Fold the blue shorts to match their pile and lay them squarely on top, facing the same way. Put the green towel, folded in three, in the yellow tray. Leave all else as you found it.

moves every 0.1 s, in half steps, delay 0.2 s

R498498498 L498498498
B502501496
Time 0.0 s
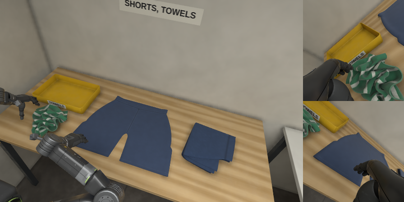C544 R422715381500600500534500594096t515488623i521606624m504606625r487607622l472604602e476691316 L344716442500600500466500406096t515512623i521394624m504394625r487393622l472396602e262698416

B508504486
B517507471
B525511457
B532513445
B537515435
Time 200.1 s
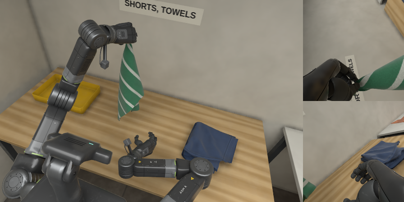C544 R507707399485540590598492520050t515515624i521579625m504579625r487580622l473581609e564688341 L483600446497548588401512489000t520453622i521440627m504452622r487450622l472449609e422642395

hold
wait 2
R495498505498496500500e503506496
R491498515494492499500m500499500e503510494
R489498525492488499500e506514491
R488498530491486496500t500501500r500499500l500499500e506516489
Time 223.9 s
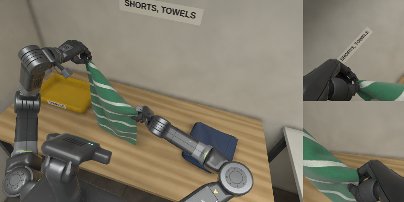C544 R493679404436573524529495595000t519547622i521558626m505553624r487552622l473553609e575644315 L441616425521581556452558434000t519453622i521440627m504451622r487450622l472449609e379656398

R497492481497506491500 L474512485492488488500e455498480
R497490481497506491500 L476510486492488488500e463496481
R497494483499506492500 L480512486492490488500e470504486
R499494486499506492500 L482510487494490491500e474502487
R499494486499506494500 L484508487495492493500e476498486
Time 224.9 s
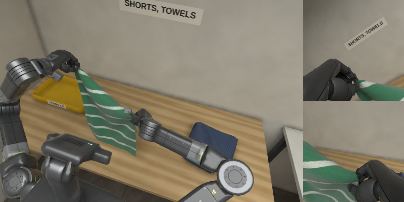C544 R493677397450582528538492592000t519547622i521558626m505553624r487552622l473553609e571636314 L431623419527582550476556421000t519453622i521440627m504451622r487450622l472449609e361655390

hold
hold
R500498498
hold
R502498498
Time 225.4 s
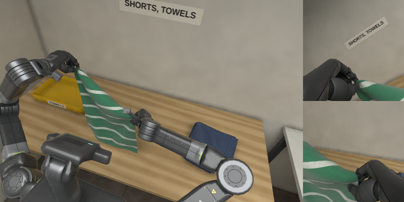C544 R492677397451582528539492592000t519547622i521558626m505553624r487552622l473553609e571635314 L430623419527582550477556420000t519453622i521440627m504451622r487450622l472449609e361655390

L503496496
hold
hold
hold
hold
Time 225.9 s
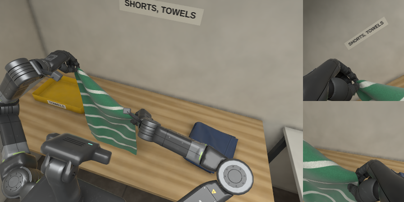C544 R493677397451582528539492592000t519547622i521558626m505553624r487552622l473553609e571635314 L431623418527582550477556420000t519453622i521440627m504451622r487450622l472449609e361655390

hold
hold
hold
hold
hold
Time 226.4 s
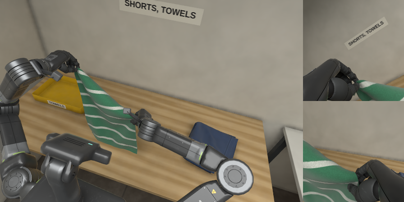C544 R493677397451582528539492592000t519547622i521558626m505553624r487552622l473553609e571635314 L431623418527582550477556420000t519453622i521440627m504451622r487450622l472449609e361655390

hold
R500504498 L501504496
R500510498 L501508496
R500512498 L500510498
R502512498 L500512498
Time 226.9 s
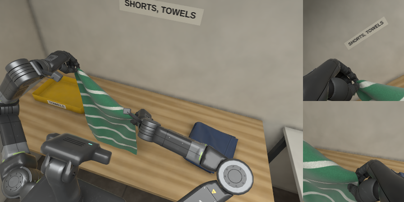C544 R493678397451582528539492592000t519547622i521558626m505553624r487552622l473553609e571635314 L431624418527582550477556420000t519453622i521440627m504451622r487450622l472449609e361655390

R501514496 L500514498
R501514496 L501514496
R500514498 L501514496
R502516498 L500516498
R500518498 L500516498
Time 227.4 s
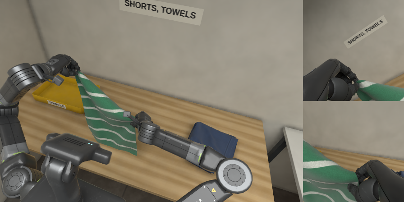C544 R493682397451582528539492592000t519547622i521558626m505553624r487552622l473553609e571637315 L431628418527582550477556420000t519453622i521440627m504451622r487450622l472449609e359658389

R500518498 L501516496
R500518498e501504504 L503518496
R502518498e499504504 L502518498
R504518503e501506506 L502518502
R503518507 L503518509
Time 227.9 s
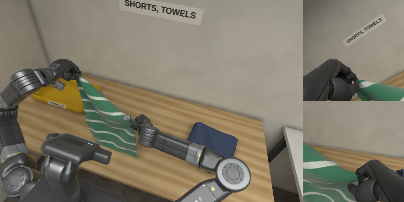C544 R493687397451582528539492592000t519547622i521558626m505553624r487552622l473553609e572639316 L431633418527582550477556420000t519453622i521440627m504451622r487450622l472449609e357661389

R506516513500500500500 L508516514498500500500
R509520518 L509518518496500501500
R510520522500500498500 L510518524496500501500
R511520526 L511518526496500501500
R511520528500500498500 L511520526
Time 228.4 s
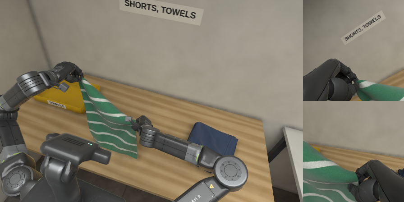C544 R494692400451582528539492592000t519547622i521558626m505553624r487552622l473553609e572642319 L432638422526583548477554419000t519453622i521440627m504451622r487450622l472449609e356664389

R511520526498500498500 L511522526498500502500
R510524526 L511524526496500501500
R511526528e493508517 L511524526496500501500
R513528529498500498500e493512519 L513528529496500501500
R513526531e493512519 L512528533493500503500
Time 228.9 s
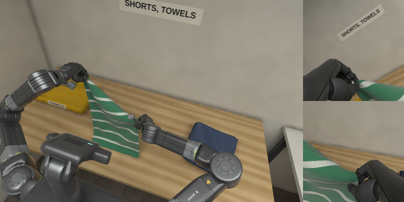C544 R497700409452584527539492592000t519548622i521558626m505553624r487552622l473553609e571646324 L435645431525586545476550417000t519453622i521440627m504451622r487450622l472449609e357668390

R512532533498498498500 L512530535493500503500
R514534535496498497500 L514530535494502501500
R514532537 L516532535494500501500
R516534537496500497500 L516534537493500503500
R516534537 L516534537495500503500
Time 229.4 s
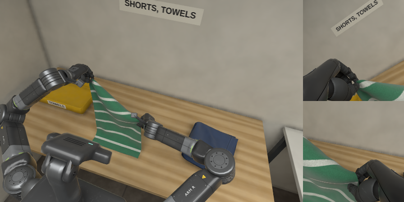C544 R500708419454585524537494593000t519548622i521558626m505553624r487552622l473553609e569650330 L438654440524589539474545414000t519453622i521440627m504451622r487450622l472449609e360672392

R516534537498500498500 L516534537496500501500e509510506
R516534537498498498500 L514534537496500501500
R513534539497498495500e479512529 L514534537496502501500
R516534537e479514527 L516534537496502501500
R513532539499500496500e479516527 L516532537496500501500
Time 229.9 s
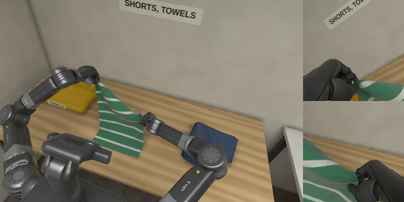C544 R504717428455587521536496593000t519548622i521558626m505553624r487552622l473553609e566654335 L442663450522591535473540413000t519453622i521440627m504451622r487450622l472449609e362675394

R517536540e479520527 L514530535
R517538542501502496500 L514528533498500502500
R516540544501502496500 L513528531
R516542546499500496500 L513528531498500502500
R518540546499500496500 L514528533
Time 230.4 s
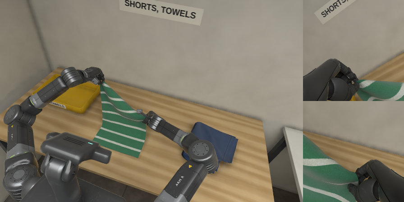C544 R508727439458589520536496593000t519548622i521558626m505553624r487552622l473553609e560659343 L445672460521592532472537411000t519453622i521440627m504451622r487450622l472449609e366678396

R517538542 L514528533498500500500
R516534537501502496500 L514528533498500500500
R512528533501502496500 L512528533
R511524528501500496500 L512530533
R510520522 L514532533500500500500
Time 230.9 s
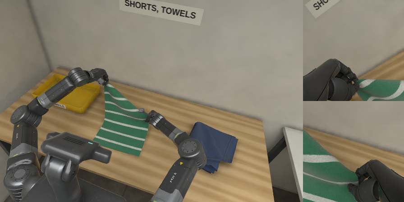C544 R512738451461590519536496593000t519548622i521558626m505553624r487552622l473553609e553668350 L449680469521593529471535411000t519453622i521440627m504451622r487450622l472449609e371681398

R507512516500500498500 L514534533
R505506507 L516538533
R502502502500502498500 L514540535
R500502500e497516504 L514542535504500501500
R502500500500500498500 L514544535506498499500
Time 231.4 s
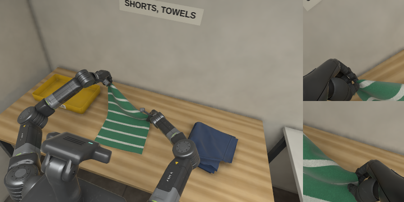C544 R514742456463591518535496593000t519548622i521558626m505553624r487552622l473553609e549674353 L452690479521593529471534410000t519453622i521440627m504451622r487450622l472449609e376685400

L516546533506498499500
R502496500500500498500 L516546533508500499500e520518504
L514548533508500499500e520518504
R500500498 L512550533509498497500e522522502
L512550533511498498500
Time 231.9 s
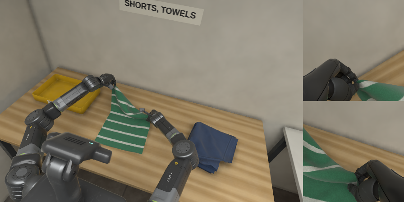C544 R514743457464592518536495593000t519548622i521558626m505553624r487552622l473553609e549676354 L456704490521592534472539412000t519453622i521440627m504451622r487450622l472449609e382691401

L515550531511500498500
R500498498498500500500 L513548529510500500500
R500498498 L513546529510498500500
R500498498 L511544526511498498500
L512542524511500498500
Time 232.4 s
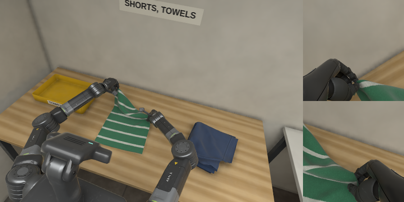C544 R514743457465592517536496593000t519548622i521558626m505553624r487552622l473553609e548676354 L459718499521588542473547416000t519453622i521440627m504451622r487450622l472449609e389697401

L510540524511500498500
L510538522511498498500
L511536520508498499500
L509534518506498499500
L507528516506500499500
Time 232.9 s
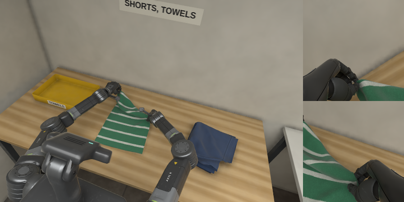C544 R514744457465592517536496593000t519548622i521558626m505553624r487552622l473553609e548676354 L462728506523584549474553419000t519453622i521440627m504451622r487450622l472449609e395702401

L505516507
hold
R501498496 L498496498502498500500
hold
hold
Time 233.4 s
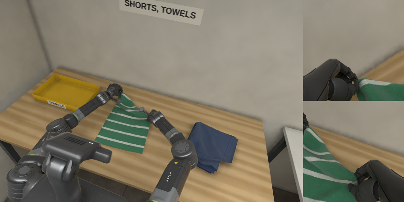C544 R514744457465592517536496593000t519548622i521558626m505553624r487552622l473553609e548676354 L463733509523583551474556421000t519453622i521440627m504451622r487450622l472449609e401704400

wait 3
Rt500522488i499481493m500495498r500501500l500502500 Lt500477487i498522491m501502499r500499500l500498500
Rt497505498i499490497m499500500r500504500l500504500 Lt498494497i499512495m501497501r500495500l500495500
Rt495491502i499498499m500504501r500506500l500505500 Lt497508502i500504498m500493503r500493500l501494500
Rt494489502i498498499m500504501l500505500 Lt497511502i501503498m500492503r500494500l500494500
Rt495489502m500504501 Lt495512503i500505499m500491504l500496500
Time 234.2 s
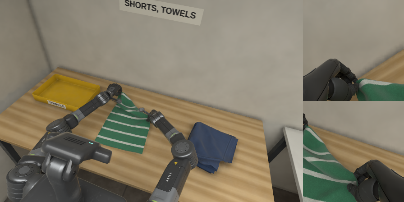C544 R514744457465592517536496593000t520547622i523559626m504553624r487553622l473555609e548676354 L463733509523583552475556421000t518454622i520440627m504450622r487449621l473447609e401705400

Rt498492502i499501500m500503501r500502500l500503500 Lt495511502i500504499m500491503r500497500l499496500
Rt500496501i500503500m500503501r500503500l500503500 Lt498506501i500500499m500492502r500496500l500496500
Rt501499500m500502500 Lt500501500i500497500m500497500
Lm500501499
Ri500501500m500501500r500501500l500501500 Lt501500500i500497501m500501499r500499500l500498500
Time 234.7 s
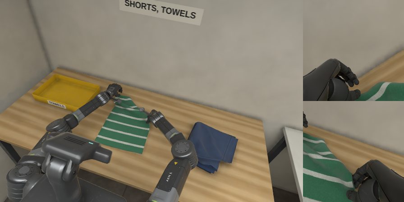C544 R514744457465592517536496593012t514533625i521559625m504560626r487560622l473562609e548676354 L463733509523583552475556421013t514468625i521442625m504437627r487440621l473438609e401705400

Rt500497500i500503500m500503500r500503500l500504500 Lt501502500i500496500m500499499r500497500l500497500
Ll500497500
hold
Ri500501500m500501500r500501500 Lt500501500m500499500l500499500
Rt500497500i500503500m500503500r500503500l500503500 Lt500503500i500497500m500497500r500497500l500497500
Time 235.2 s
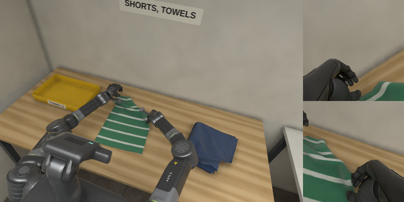C544 R514744457465592517536496593017t515531625i521563625m504563625r487563622l473566609e548676354 L463733509523583552475556421017t515469625i521437625m504437625r487436622l473434609e401705400

Ri500503500
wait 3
Rt500499500i500501500m500501500r500501500l500501500 Lt500501500i500499500m500499500r500499500l500499500
Rt500497500i500503500m500503500r500503500l500503500 Lt500503500i500497500m500497500r500497500l500497500
Rm500503500 Lm500497500
hold
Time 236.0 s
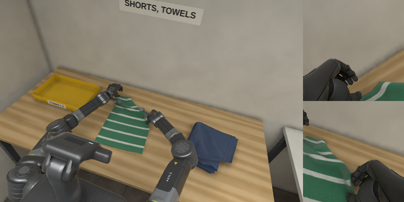C544 R514744457465592517536496593024t515527625i521566625m504566625r487567622l473569609e548676354 L463733509523583552475556421024t515473625i521433625m504434625r487433622l473431609e401705400

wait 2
Rt500499500i500501500m500501500r500501500l500501500 Lt500501500i500499500m500499500r500499500l500499500
R503496496t500498500i500502500m500502500r500502500l500502500 L500494498t500502500i500498500m500498500r500498500l500498500
R507496495i500501500m500501500r500501500l500501500 L498490498i500499500m500499500r500499500l500499500
R516494493t501497500i500503500m500503500r500503500l500502500 L494486499t501503500i500498500m500497500r500497500l500497500
R520492489t501499500i500501500m500501500r500501500 L490482500t501502500i500499500m500499500r500499500l500499500
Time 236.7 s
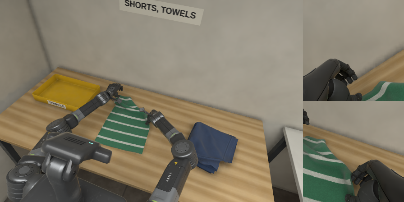C544 R514744457465592517536496593031t514524625i521570625m504570625r487570622l473573609e548676354 L463733509523583552475556421031t514476625i521430625m504430625r487429622l472428609e401704400

R523488488t500497500i500503500m500503500r500504500l500503500 L490478500t500504500i500497500m500497500r500497500l500496500
R523488488 L490474500
R523486488i500502500 L490472498l500498500
R521482487500500498500 L491470496498502502500
R519478487499500496500 L492466488495502503500
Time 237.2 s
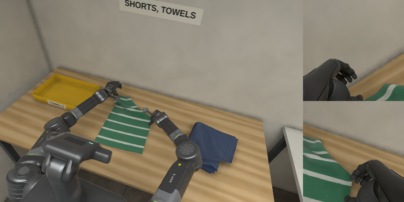C544 R520742455465592517536496593038t515520625i521574625m504574625r487575622l473576609e553675351 L460728510522583552475556421039t515481625i521426625m504426625r487426622l472423609e398702401

R519474485499500496500 L491460484495500505500e481472507
R519472483499500494500 L489458480493500507500
R518470481497500493500 L490460478490500508500
R513472482497500493500 L490462474490500508500
R511472482497500493500e505474493 L491468472490500508500
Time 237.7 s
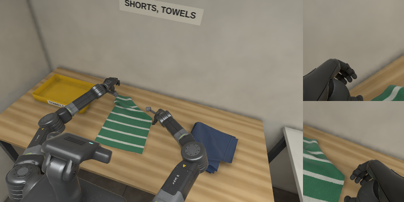C544 R525736452469593517535495593039t515520625i521574625m504574625r487575622l473576609e556671349 L458719507519586548472551419040t515481625i521426625m504426625r487426622l472423609e393697402

R505478483497500493500 L489478472491500506500
R501482486497500493500 L490488474491502504500
R498490489 L493492482493500503500
hold
R501498496
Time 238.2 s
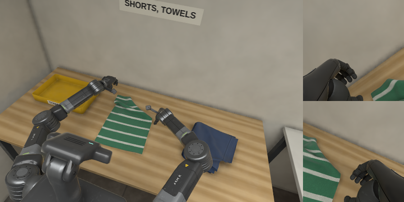C544 R527731448474596514535496593039t515520625i521574625m504574625r487575622l473576609e558665346 L455714501514590540469543415040t515481625i521426625m504426625r487426622l472423609e388693402

L503498496
L501498494
R497492491500500498500 L495498483496500501500
R493488484499500494500 L491496470491500503500
R489486480497500493500 L489496459489500502500
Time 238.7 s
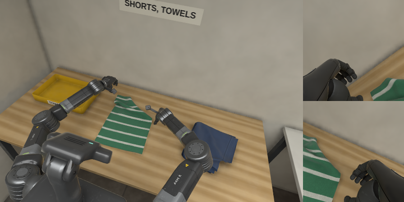C544 R527731448474596514535496593039t515520625i521574625m504574625r487575622l473576609e558664346 L455714500514591539469542414040t515481625i521426625m504426625r487426622l472423609e388692402

R488486477497500493500 L488498453489500504500
R488488476495500495500 L487498449489500504500
R487488473495498495500 L489498447489502504500
R483488470495498495500 L488498445487500504500
R483488469497500495500e497478495 L488498443487500506500e473490493
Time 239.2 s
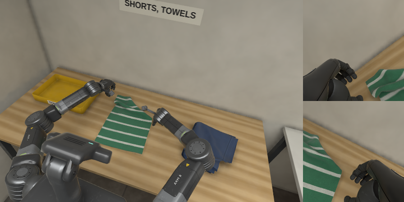C544 R524728442480597511535497594039t515520625i521574625m504574625r487575622l473576609e558659345 L451715487511595530468532411040t515481625i521426625m504426625r487426622l472423609e379692400

R481488470497500495500 L488498441487500506500
R481492468495500493500 L488500441487500504500
R481492468495498495500 L488500441489500504500
R481492468495498495500 L488500441489500504500
R483490469497500495500 L490500443489500504500
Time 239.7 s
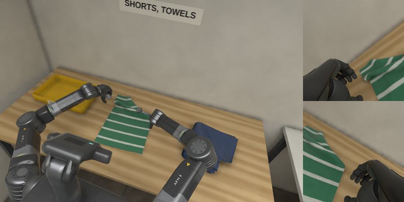C544 R519726435485599507534498594039t515520625i521574625m504574625r487575622l473576609e558655343 L448715473507598521467522408040t515481625i521426625m504426625r487426622l472423609e373691398

R481492468497500495500 L490502443489500504500
R481494470497500495500e492482499 L489502447491502503500
R481496472497500495500 L490502452491502503500
R483498472497500495500 L492500456493500503500
R487498473499500496500 L493502458493500503500
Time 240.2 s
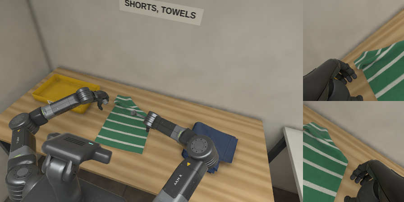C544 R514724427489599504534500594039t515520625i521574625m504574625r487575622l473576609e558650342 L444716459504599512466513407040t515481625i521426625m504426625r487426622l472423609e366691395

R484498475 L493504460494500501500e483494491
R484500475498500498500 L493504460496500501500
R484502475497500495500 L493506462496500501500
R482502474 L495510462495500503500
R484504477499500496500 L494512464493500503500
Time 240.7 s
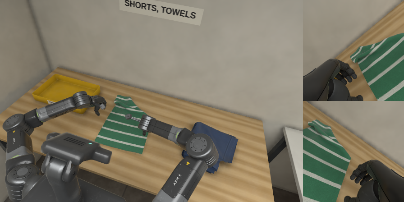C544 R510725421492600503534500594039t515520625i521574625m504574625r487575622l473576609e556648342 L442718449503600508466508406040t515481625i521426625m504426625r487426622l472423609e362690392

R484504477 L494514464
R484506477498500498500e489492504 L494514464496500501500
R482506476498500498500 L494514466496500501500
R482508476499500496500 L494518466496500501500
R482510478 L495520469
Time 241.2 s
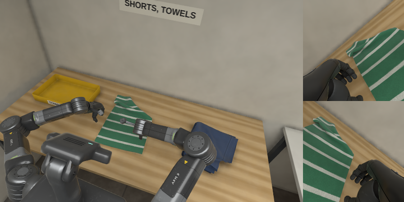C544 R505726415496600501534500594039t515520625i521574625m504574625r487575622l473576609e554646343 L440722439501600503466503406040t515481625i521426625m504426625r487426622l472423609e357691390

R482512478498498498500 L495520469498500502500
R484512479498500498500 L497520471
R482512478498500498500 L497520471498500502500
R480514478 L497522471
R482514478500500498500 L497522473
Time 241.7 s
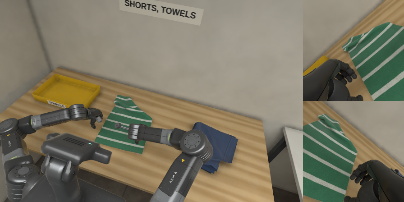C544 R500730410498600500534500594039t515520625i521574625m504574625r487575622l473576609e551646345 L439728431500600501466501406040t515481625i521426625m504426625r487426622l472423609e354693387

R484514479500500498500e484498509 L496522475498500500500
R490508486e484496507 L499514484
Re493500505
R500498498
hold
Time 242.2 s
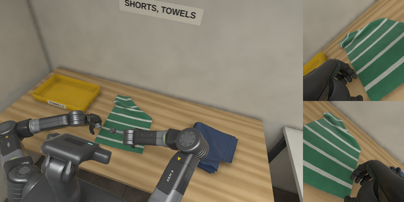C544 R496733406500600500534500594039t515520625i521574625m504574625r487575622l473576609e548646347 L438733427500600500466500406040t515481625i521426625m504426625r487426622l472423609e353694385

R502500498500500500500 L500498498
R507506505500498500500 L504506499500498500500
R512516512500494500500 L510516500500494500500
R518522515500492500500 L516522499500492500500
R518524515500492500500 L514524499502492502500e517508509
